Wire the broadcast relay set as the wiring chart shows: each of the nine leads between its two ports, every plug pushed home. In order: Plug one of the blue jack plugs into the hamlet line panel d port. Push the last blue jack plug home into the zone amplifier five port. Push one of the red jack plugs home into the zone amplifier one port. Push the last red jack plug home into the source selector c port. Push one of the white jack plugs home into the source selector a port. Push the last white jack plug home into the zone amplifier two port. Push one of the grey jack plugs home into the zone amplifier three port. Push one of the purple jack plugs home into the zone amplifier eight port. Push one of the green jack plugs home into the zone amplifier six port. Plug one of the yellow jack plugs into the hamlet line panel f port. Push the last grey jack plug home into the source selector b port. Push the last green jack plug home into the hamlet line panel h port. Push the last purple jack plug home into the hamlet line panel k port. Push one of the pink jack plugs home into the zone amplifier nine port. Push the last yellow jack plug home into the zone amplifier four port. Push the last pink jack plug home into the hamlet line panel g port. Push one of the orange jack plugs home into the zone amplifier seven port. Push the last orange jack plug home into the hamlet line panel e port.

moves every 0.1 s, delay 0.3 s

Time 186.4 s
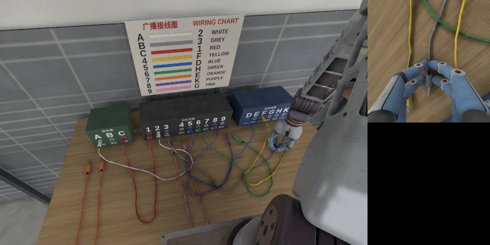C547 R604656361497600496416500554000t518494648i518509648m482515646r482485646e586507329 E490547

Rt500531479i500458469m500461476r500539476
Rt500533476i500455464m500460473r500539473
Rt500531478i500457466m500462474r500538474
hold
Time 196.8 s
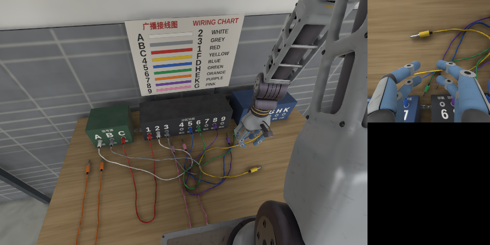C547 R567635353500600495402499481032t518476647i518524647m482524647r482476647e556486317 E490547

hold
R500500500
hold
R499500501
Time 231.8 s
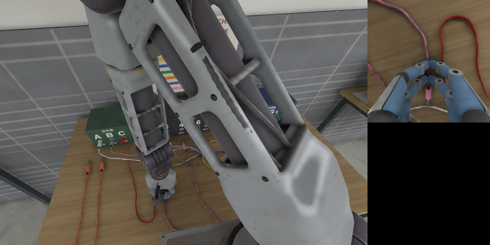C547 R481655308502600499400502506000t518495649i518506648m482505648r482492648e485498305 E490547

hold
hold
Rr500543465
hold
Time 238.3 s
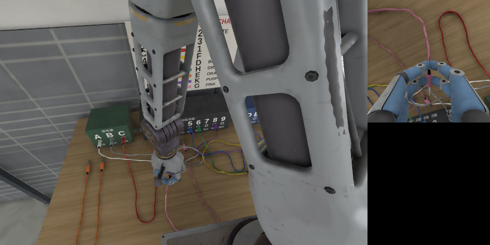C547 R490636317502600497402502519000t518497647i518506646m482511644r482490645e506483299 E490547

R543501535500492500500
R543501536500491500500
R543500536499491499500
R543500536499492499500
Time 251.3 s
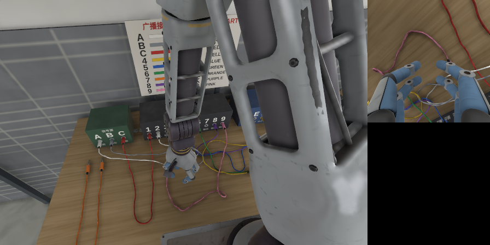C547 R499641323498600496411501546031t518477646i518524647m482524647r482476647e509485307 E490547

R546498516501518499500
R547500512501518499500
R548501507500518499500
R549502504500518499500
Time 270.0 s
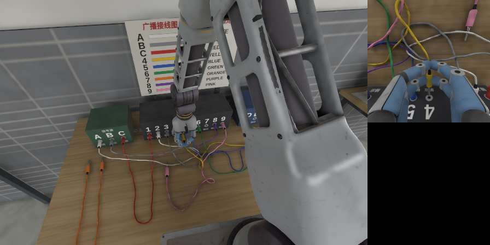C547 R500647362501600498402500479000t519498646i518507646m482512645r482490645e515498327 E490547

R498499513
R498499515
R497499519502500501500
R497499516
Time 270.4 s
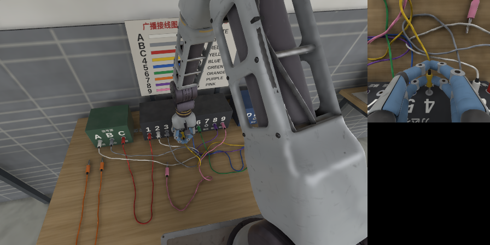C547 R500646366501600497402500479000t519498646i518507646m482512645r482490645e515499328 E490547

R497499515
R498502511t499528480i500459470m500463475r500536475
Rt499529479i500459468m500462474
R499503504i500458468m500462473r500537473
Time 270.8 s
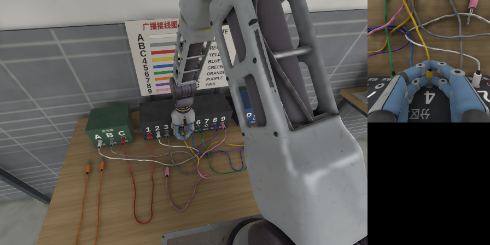C547 R499646370501600498402500479000t519498646i518507646m482510645r482492644e515500329 E490547

R500503498
R500503497
hold
hold
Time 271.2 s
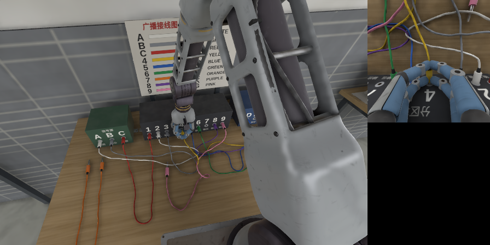C547 R499646371500600499402500479000t519498646i518507646m482510645r482492644e515500329 E490547

R500500500500500500500
hold
hold
hold
R500500500
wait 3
Ri500459469m500463474r500537474
Rt500518487i500470480m500473484r500526484
Rt500498497i500493495m500493497r500506497
Rt500485500i500509500m500507501r500492501
Rt500486501i500512501m500509502r500489502
Rm500510502r500488502
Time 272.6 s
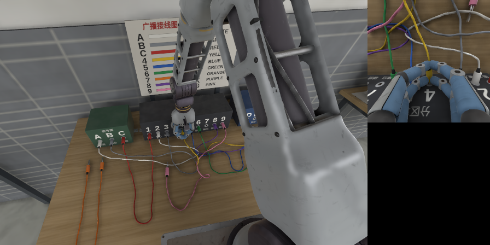C547 R499645371500600500402500479000t518498646i518507646m482510645r482492645e516500329 E490547

Rr500493502
Rm500502500r500498500
R500501499501500500500m500499500r500501500
R501506493504501501500
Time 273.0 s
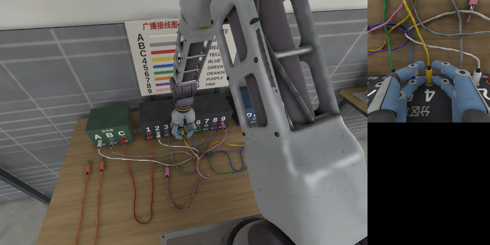C547 R499646371500600500402500479016t518483646i518515646m482517646r482483646e516499329 E490547

R502510488507502501500
R502507490505502501500
hold
Rr500498501
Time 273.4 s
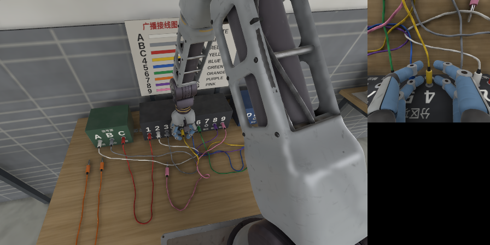C547 R499647370500600502402500480020t518482647i518518646m482518646r482481646e515499328 E490547

R500501500500500500500
Rr500497501
Rr500497501
Rr500497501
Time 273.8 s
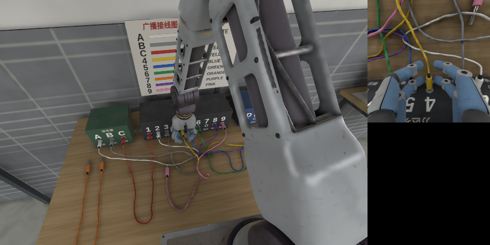C547 R499648368499600507402500481020t518482647i518518646m482518646r482484646e515499328 E490547

R500500501
R499499502501500501500t500502500i500498500m500498500r500500501
Rt500505500i500495500m500495500r500504500
Rr500505500
Rt500505500i500495500m500495500r500506500
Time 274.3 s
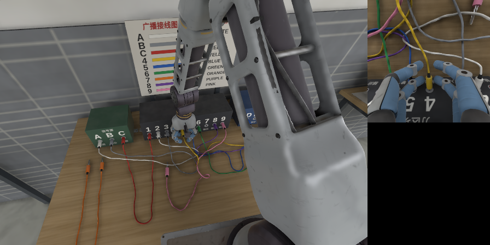C547 R499648368499600507402500481020t518482647i518518646m482518646r482483647e515499327 E490547

Rt500505500i500495500m500495500r500505500
Rt500505500i500495500m500500499r500501500
Rt500505500i500495500m500500499r500500499
Rt500505500i500495500
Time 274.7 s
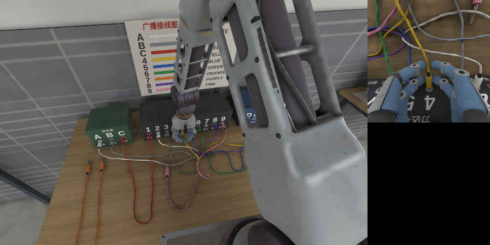C547 R499648368498600508402500481009t518488647i518513647m482514647r482486647e515498327 E490547

Rt500506500i500495500
Rt500506499i500494499m500500501
Rt500503499i500493499
Rt500511495i500486494m500489496r500512496
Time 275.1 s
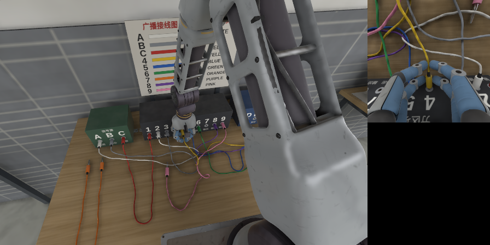C547 R499648368498600508402500481002t518492648i518509647m482514646r482486647e515498327 E490547

Rt500523487i500469482m500472485r500529485
Rt500534478i500457468m500459473r500541473
Rt500535476i500456465m500458471r500542470
Rm500459471
R500500501
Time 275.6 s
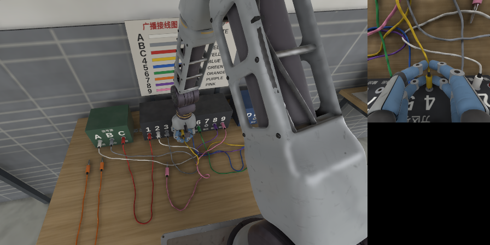C547 R499648368498600508402500481000t519492648i518508648m482513646r482489646e515498327 E490547

R499500502
R499499503r500540471
R499499506
R498499509t499533478
R497499511
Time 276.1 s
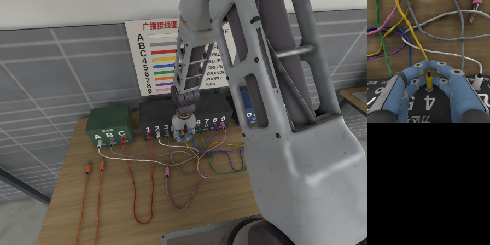C547 R499648368498600508402500481000t519494647i518507647m482512646r482489646e515499328 E490547

R497499511
R498499510
R498499507
R499499503
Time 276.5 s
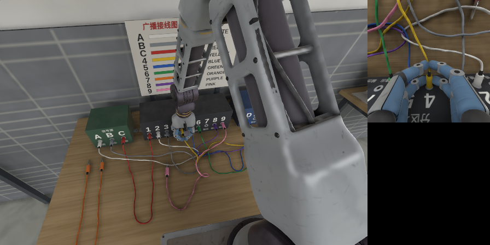C547 R499648370498600507402500481000t519494647i518507647m482512646r482489646e515499328 E490547

R500500499
R500500499
hold
hold
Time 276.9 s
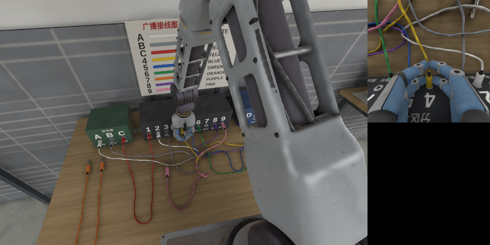C547 R499648370498600507402500481000t519494647i518507647m482512646r482489646e515499328 E490547

R500499500t499532479i500458468m500460473r500540473
Rt499521487i500470480m500470483r500529483
R500498500t499502496i500493494m500490495r500509495
R500496499t500489499i500509499m500504500r500494500
R499488494t500488500i500511500m500506501r500493501
R498479487t500494501i500507501m500500501r500499501
R493476474498502500500t500497501i500505501m500502501r500498501
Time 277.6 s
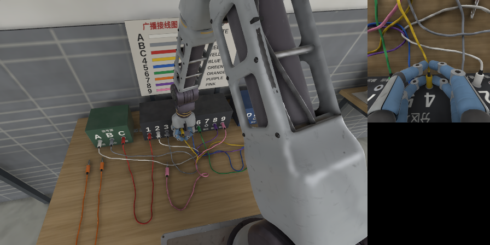C547 R499647370498600508402500481000t518492646i518508646m482513646r482488646e515499328 E490547

R488480463497503500500t500497500i500504500m500504500r500496500
R484487455496504499500t500493500i500507500m500508500r500492500
R482495452495505499500t500493500i500507500m500508500
R481500451494506499500
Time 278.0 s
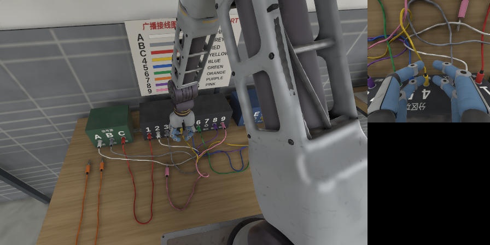C547 R497639362498600506401499483017t518483647i518516646m482516647r482484647e516493321 E490547

R482501452494506500500
R482505454494505500500
R483510457495505500500
R488515468
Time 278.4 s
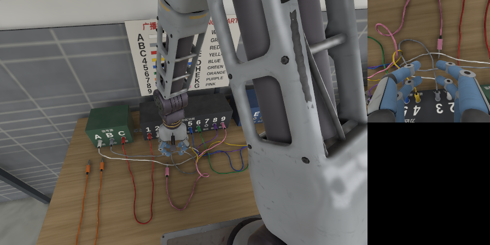C547 R489637341500600500400500491031t518476647i518523646m482524647r482477647e510487311 E490547

R493516481498501500500
R497511491
hold
hold
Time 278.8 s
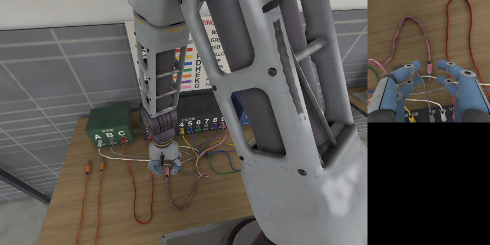C547 R483642325500600495400500496032t518476647i518524646m482524647r482476647e503488306 E490547

hold
hold
R500508503500499500500t500502500i500499500m500498500r500503500
R500517506t500505500i500496500m500495500r500505500
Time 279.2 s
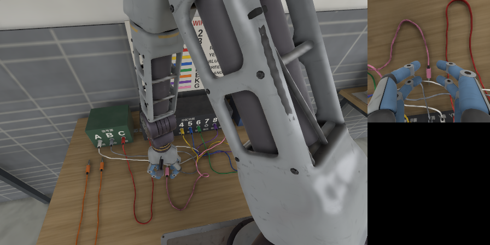C547 R483643324500600494400500496032t518476647i518524646m482524647r482476647e500490307 E490547

R500523505501499500500r500504500
R501524502t500504499i500494499m500494498r500506498
R500522501500500499500t500510496i500485495m500485494r500515494
R500518500500500498500t500501500i500499500m500499500r500500499
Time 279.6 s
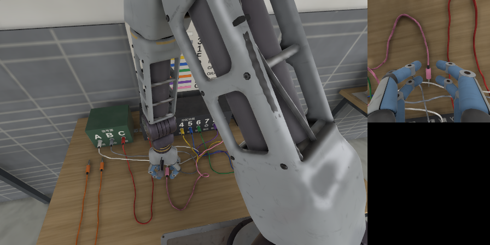C547 R483648325500600494400500495027t518479647i518522646m482522647r482479647e498493310 E490547

R499511499t500498501r500496501
Rt500495502m500507503r500492503
Rt500500501i500501501
Rt500503501i500498502
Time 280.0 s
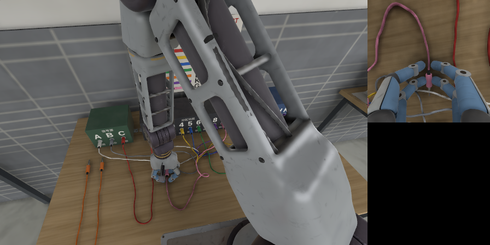C547 R483656326502600495400502495013t518485645i518514644m482513643r482486644e493500316 E490547

hold
Rt500505500i500497501
Rt500506500i500496500m500505502r500496502
Rt500505500i500495500
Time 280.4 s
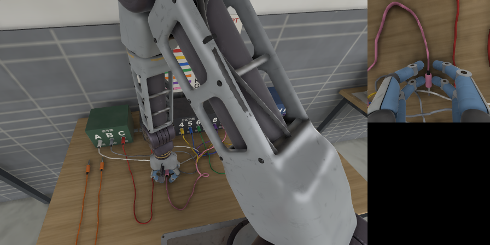C547 R483656326502600495400502495017t518483647i518516646m482514644r482484645e493500316 E490547

Rt500505500
Rt500505500i500496501
Rt500505500i500496501
Rt500505500i500495500
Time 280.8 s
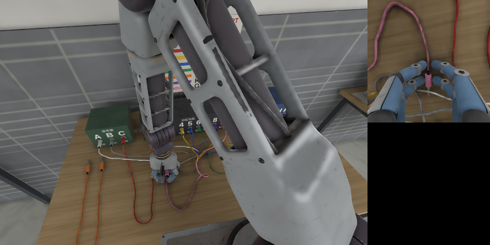C547 R483656326502600495400502495007t518489647i518512646m482515645r482484645e493500316 E490547

R501505500t500506500i500495500
Rt500506499i500494499
Rt500506499i500494499
Ri500493499
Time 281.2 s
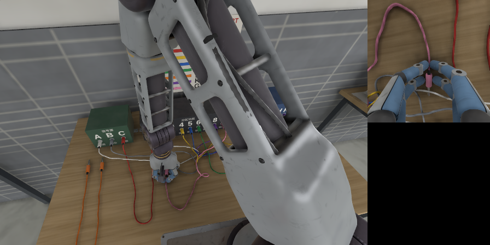C547 R482656326502600495400502495000t518494647i518509647m482515645r482484645e493500316 E490547

Rt500508496i500489495m500494498r500507498
Rt500520488i500472484m500477490r500524489
Rt500530479i500459470m500463478r500539477
Rt500532477i500456467m500463476r500537475
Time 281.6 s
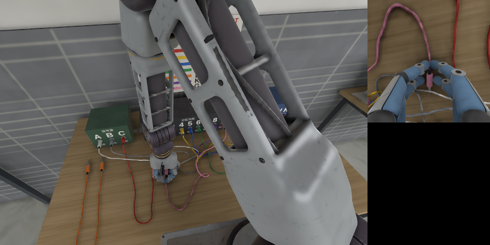C547 R483656326502600495400502495000t518495648i518510648m482516646r482483646e493500316 E490547

Rt500530479i500458469r500536477
hold
hold
R501498493
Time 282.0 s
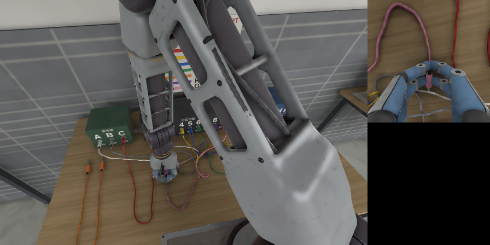C547 R483656326502600495400502495000t518499645i518507646m482511644r482489644e493500316 E490547

R501493486i500458469
R501491482
R501491483
R503484490
R506473499
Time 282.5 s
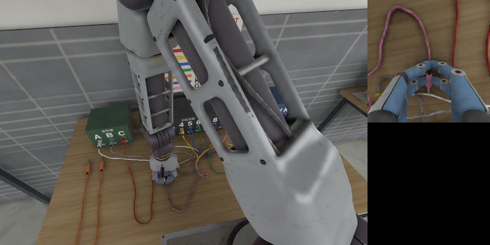C547 R483655323502600495400502495000t518499646i518508646m482511644r482489644e493499314 E490547

R512463505
R519459509
R533471515500499500500
R544488521500498500500
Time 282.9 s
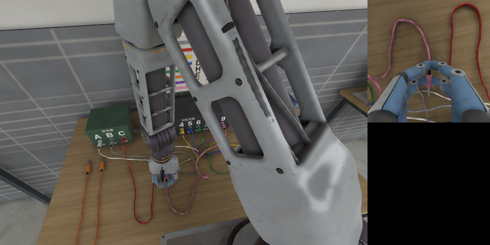C547 R484648319502600495400502495000t518499646i518508646m482511644r482489644e496492308 E490547

R549498523
R550499524500499500500
R550500524500498500500
R551501524500498499500
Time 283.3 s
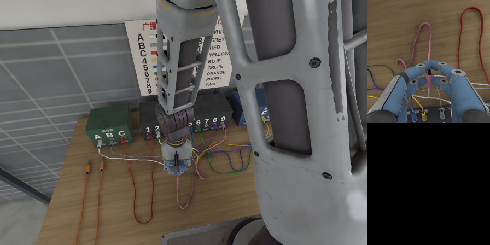C547 R497636325501600495400501494000t518499646i518508646m482511644r482489644e512483304 E490547

R550501524500498499500
R550501525
R551501524500498499500
R551501524
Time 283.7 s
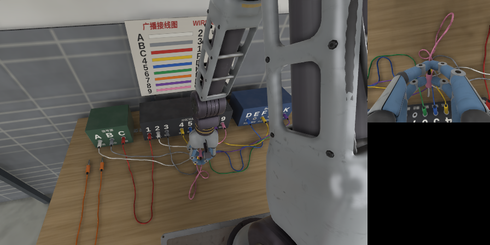C547 R519635335501600494400500491000t518499646i518508646m482511644r482489644e527483311 E490547

R550500524500498499500
R550500524500498500500
R550500524
R550501524500499499500
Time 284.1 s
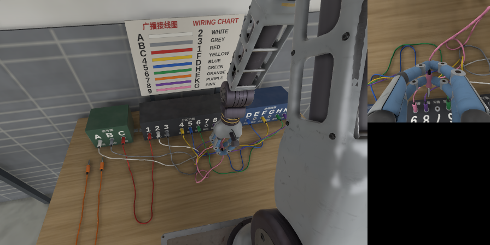C547 R540636345501600494401500489000t518499646i518508646m482511644r482489644e541484316 E490547

R550501524500498499500
R551500524
R550500524501498500500
R550500523
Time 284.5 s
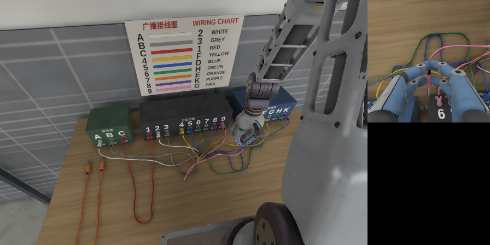C547 R561636355501600494401500487000t518499646i518508646m482511644r482489644e554487319 E490547

R550500523500498499500
R550501523
R547503524500498500500
R543506523500498500500
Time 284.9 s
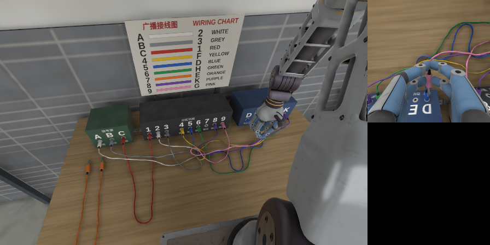C547 R583636365500600494401499484000t518499646i518508646m482511644r482489644e567492322 E490547

R533514521
R522520518
R513522515
R507520511
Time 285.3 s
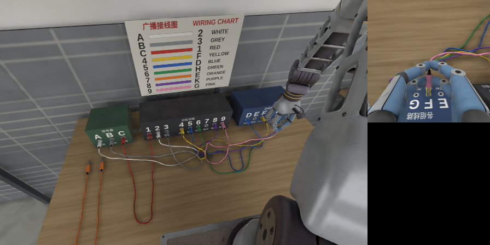C547 R603637376500600493402499481000t518499646i518508646m482511644r482489644e577500327 E490547

R503513506
hold
hold
hold
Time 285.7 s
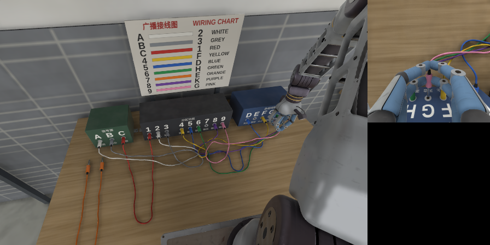C547 R610646382500600493402499481000t518499646i518508646m482511644r482489644e583510333 E490547

R500500501501498500500
R501501503501496499500
R500500504
R499500506
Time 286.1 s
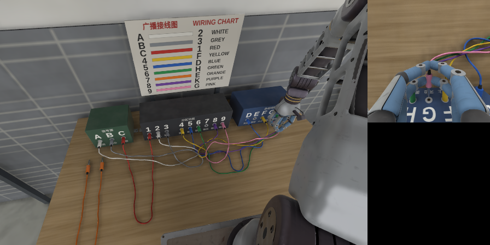C547 R610647383501600494402500481000t518499646i518508646m482511644r482489644e583510333 E490547

R499500508
R498501510
R498500511
R498500513
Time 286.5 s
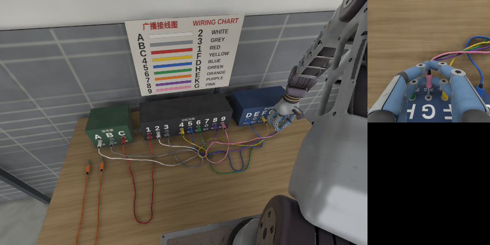C547 R610647385502600495402501478000t518499646i518508646m482511644r482489644e582511334 E490547

R498500515503500501500
R498500519506500501500
R498500516505500501500
R497500515
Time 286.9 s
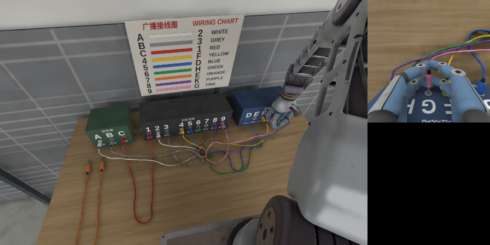C547 R609648389501600494403500478000t518499646i518508646m482511644r482489644e582513336 E490547

R498502512t499528480i500459470m500467479r500534478
Rt499525484i500463475m500472484r500528483
R500503502t499521488i500468481m500477489r500523488
R500504498t499517491i500474486m500483493r500518492
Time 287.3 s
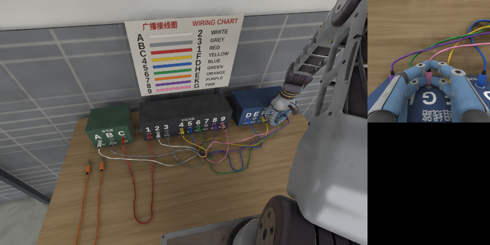C547 R608647393500600499402500478000t519499646i518508646m482510643r482490644e582513336 E490547

R500504497t499513494i500479490m500489496r500512495
R500504498t499509496i500485494m500495499r500506498
Rt500506497i500490496m500499500r500502499
Rt500506497
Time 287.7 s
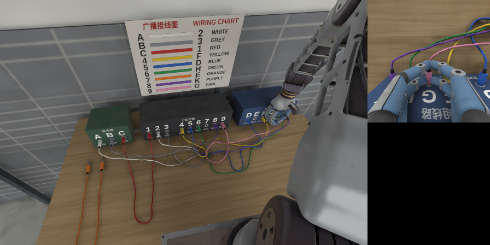C547 R609647393500600500402500478000t519499646i518508647m482510644r482489644e582513336 E490547

R500500500500500500500r500503499
hold
hold
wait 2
R500500500
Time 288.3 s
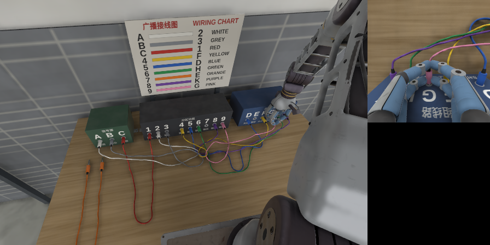C547 R609646393500600500402500478000t519498646i518509647m482512644r482488644e582513336 E490547

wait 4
Rt499501499i500494497m500499500r500501500
Rt499491500i500502498m500503501r500497501
Rt499485500i500508499m500506502r500494502
Rt500485500i500509500m500506502r500494502
hold
hold
hold
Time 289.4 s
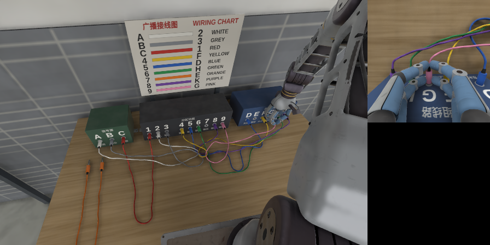C547 R609646393500600500402500478004t518491646i518510646m482514645r482486645e582513336 E490547

R500501499501500500500t500501500
R500505495504502502500t500501500
R501508491507504503500
R502506492506503501500
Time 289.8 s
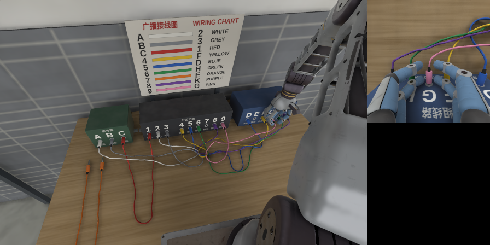C547 R609646393500600500402500478021t519481646i518518647m482518647r482482647e582513336 E490547

R500503496
hold
hold
R500501499
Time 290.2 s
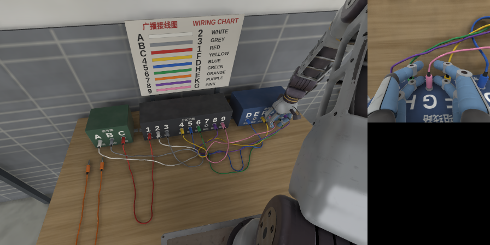C547 R609648391498600508402500482020t519482646i518518647m482517647r482483646e583511334 E490547

R500500499i500498500m500499500r500501500
R500500499500499501500t500504500i500495500m500496500r500504500
hold
Rt500504500i500495500m500495500r500504500
Rt500504500i500495500m500495500r500505500
Rt500504501i500494500m500495500r500499500
